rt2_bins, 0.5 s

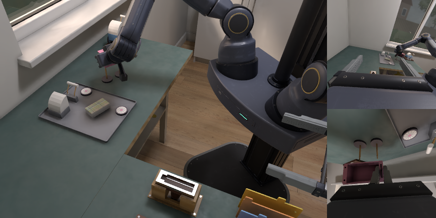R 513 -415 121, 14 -76 -63, 98 18 0, 10. L 386 329 359, 57 -82 -7, -81 -57 15, 110. Camera 721 500 724, -34 -64 -69, -89 45 3

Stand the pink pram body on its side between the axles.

0 130 130 120 121 127 126 255 128 128 128 128 128 128 0
